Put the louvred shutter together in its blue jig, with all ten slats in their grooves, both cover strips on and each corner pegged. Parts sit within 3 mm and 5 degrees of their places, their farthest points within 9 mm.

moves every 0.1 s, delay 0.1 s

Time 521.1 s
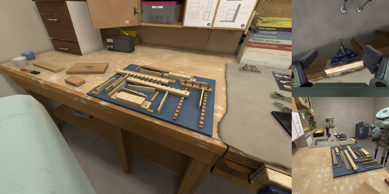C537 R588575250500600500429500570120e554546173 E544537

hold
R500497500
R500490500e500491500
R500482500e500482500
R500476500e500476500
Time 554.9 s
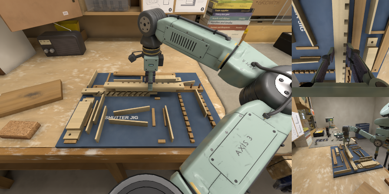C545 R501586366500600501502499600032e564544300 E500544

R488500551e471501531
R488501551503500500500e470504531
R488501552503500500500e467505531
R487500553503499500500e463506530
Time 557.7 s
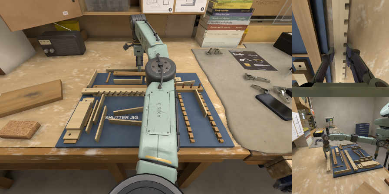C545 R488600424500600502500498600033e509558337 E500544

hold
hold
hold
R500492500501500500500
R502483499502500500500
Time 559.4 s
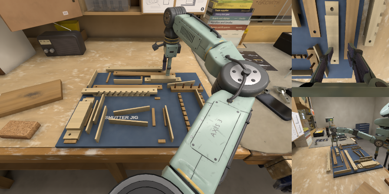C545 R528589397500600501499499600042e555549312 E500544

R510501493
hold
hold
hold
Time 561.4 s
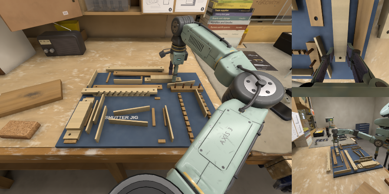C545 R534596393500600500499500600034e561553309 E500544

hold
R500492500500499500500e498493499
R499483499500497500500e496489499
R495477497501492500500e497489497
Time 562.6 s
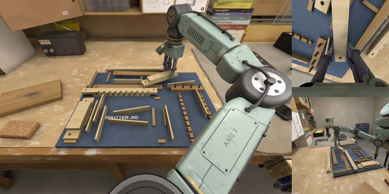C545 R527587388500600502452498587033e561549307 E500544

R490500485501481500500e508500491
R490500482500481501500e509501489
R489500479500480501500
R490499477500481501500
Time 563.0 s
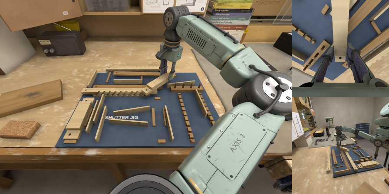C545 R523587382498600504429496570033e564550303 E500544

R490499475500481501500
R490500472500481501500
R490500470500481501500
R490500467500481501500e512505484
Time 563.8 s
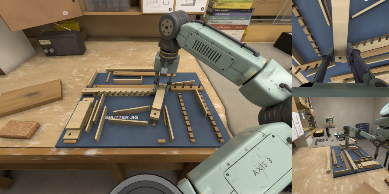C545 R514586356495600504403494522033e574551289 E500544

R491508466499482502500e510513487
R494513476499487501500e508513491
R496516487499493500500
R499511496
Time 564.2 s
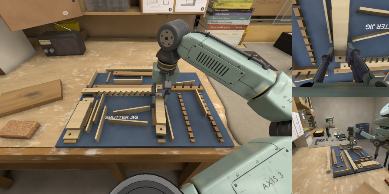C545 R511590345492600503400492500033e578555283 E500544

hold
R500500500
hold
hold
R500502501
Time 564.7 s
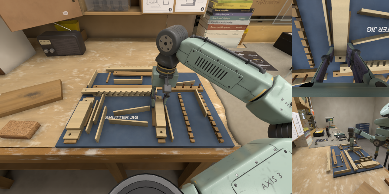C545 R511593344493600502400493500033e579557283 E500544

R500504500
R501504499
R502502498
R501503499499500498500
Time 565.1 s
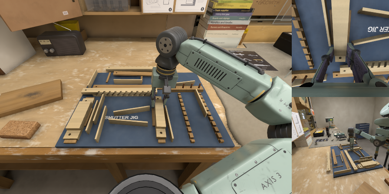C545 R511594344493600502400493500033e579557283 E500544

R500505500499500495500
R498506501499500494500
R498505501499500495500
R499503500499500497500
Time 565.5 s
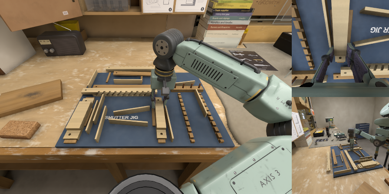C545 R511596344498600501400498500033e578556284 E500544

hold
R500501500
hold
R500501500500500500510
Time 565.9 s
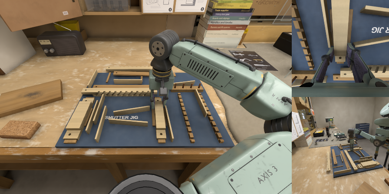C545 R511596344500600500400500500033e577555285 E500544

R500501500500500500506
hold
hold
hold
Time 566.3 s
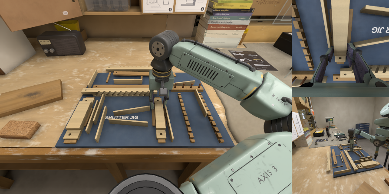C545 R511597344500600500400500500040e577555285 E500544

hold
R500492500
R500482499
R501470494500499500500e497483494
R504465485500499500475
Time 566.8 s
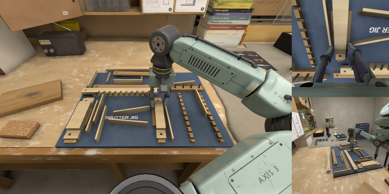C545 R511592344500600501400500500040e577554285 E500544

R508475468500499500500e507489473
R511489453500498500500e512489454
R513499446499498500500e513494446
R514501444499498500500e513504446
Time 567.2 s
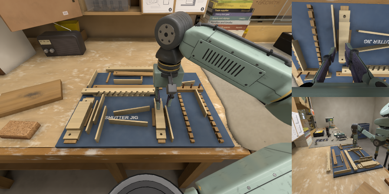C545 R514583329501600501400501498023e579548274 E500544

R513505448499498501500e509506446
R512509452499498500500e506503444
R507513468499498500500e503505463
R503517486e502508484
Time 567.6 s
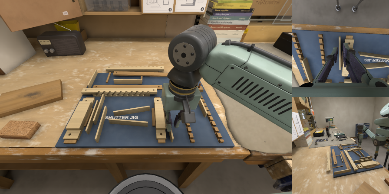C545 R519586309501600501400501495015e583549251 E500544

R501513497
hold
hold
R500507499
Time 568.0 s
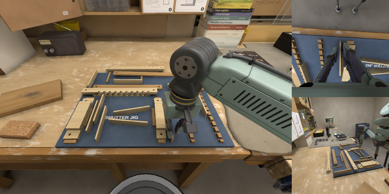C545 R520589307500600501400500494015e583551247 E500544

R500513499
R500515500
R500512500
R500508500
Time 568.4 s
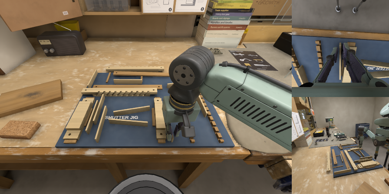C545 R520594307500600500400500494015e584553247 E500544

hold
hold
R500500500500500500486
hold
hold
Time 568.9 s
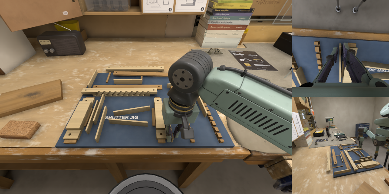C545 R520595307500600500400500494014e584554247 E500544

hold
hold
hold
hold
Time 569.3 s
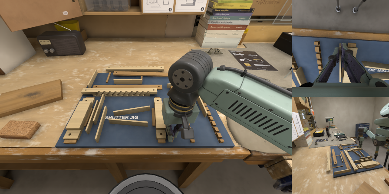C545 R520595307500600500400500494006e584554247 E500544

hold
R501493501500501500500
R503487503500502500500
R505492506500503500500
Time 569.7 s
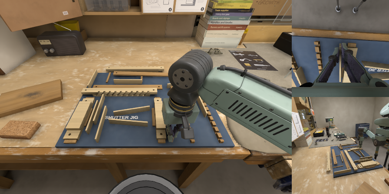C545 R520595307500600500400500495005e584554247 E500544

R507502508500504500500
R505505506500503500500
hold
hold
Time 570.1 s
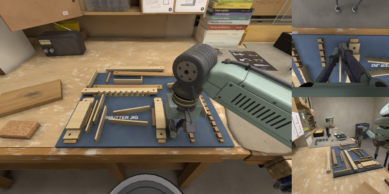C545 R522594310500600500400500499005e584553247 E500544

hold
R500502500
R500505500
R499506500
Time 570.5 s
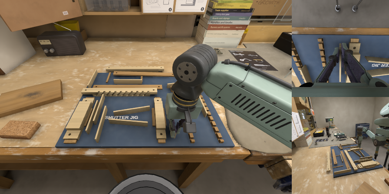C545 R522594310500600500400500499005e584553247 E500544

R499504500
hold
hold
R501500500500500500510
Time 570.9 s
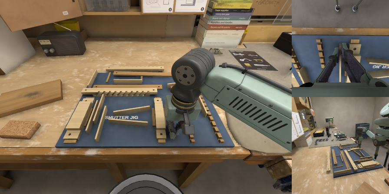C545 R522595310500600500400500499005e584554247 E500544

R501500500500500500508
R500500500
hold
hold
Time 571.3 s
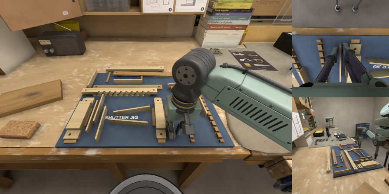C545 R522595310500600500400500499014e584554247 E500544

hold
hold
hold
R500492500
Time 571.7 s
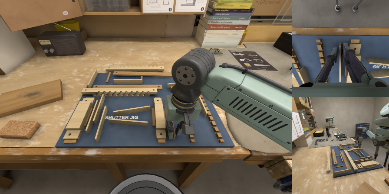C545 R522595310500600500400500499014e584554247 E500544

R498484500e496488501
R484480503
R468482505
R454489508
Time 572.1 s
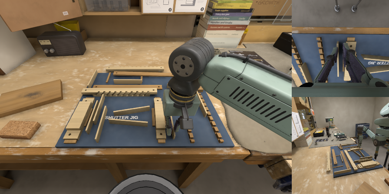C545 R518590310500600500400500499014e583550249 E500544

R449496509e484476550
R445500510e482485560
R445501510e480497569
R445501510e476505573
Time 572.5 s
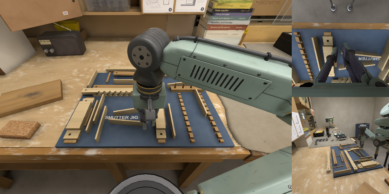C545 R497587314501600500400501499014e577540269 E500544

R446500510e469506571
R446501510e463504564
R445500510e458506561
R446501509e455501551
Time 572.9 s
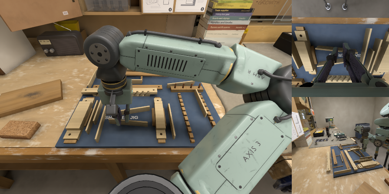C545 R475588318501600500400501499014e564540298 E500544

R450501509e456501543
R462504507e465507533
R478507504500500501500e481510520
R491506502e492507509
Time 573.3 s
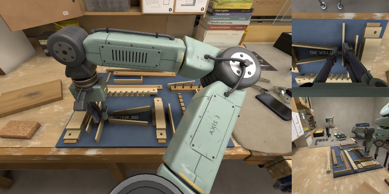C545 R456589321501600500400501499014e546541316 E500544

R497502501
hold
hold
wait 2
R500506500
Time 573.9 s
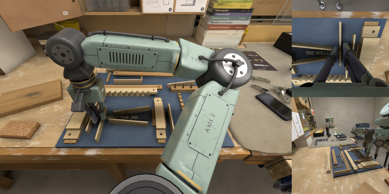C545 R455590322500600500400500499014e544543319 E500544

R500512500
R501515500
R500513500
R500507500
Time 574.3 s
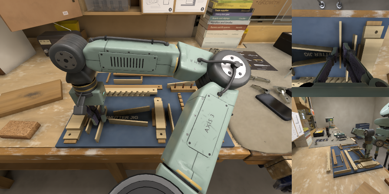C545 R455594322500600500400500499014e544545319 E500544

R500503500
hold
R500500500500500500486
hold
hold
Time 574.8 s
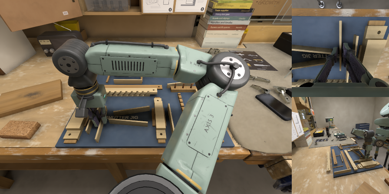C545 R455595322500600500400500499014e545546319 E500544

hold
hold
hold
hold
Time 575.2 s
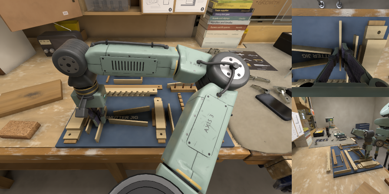C545 R455595322500600500400500499005e545546319 E500544

hold
R501492500
R503482500
R514471501
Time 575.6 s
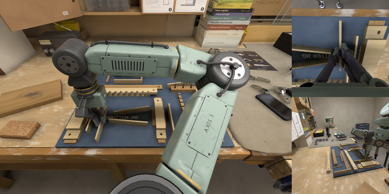C545 R455595322500600500400500499005e545546319 E500544

R527467502
R542474504e532503475
R552485505e539512471
R557494505e543510461
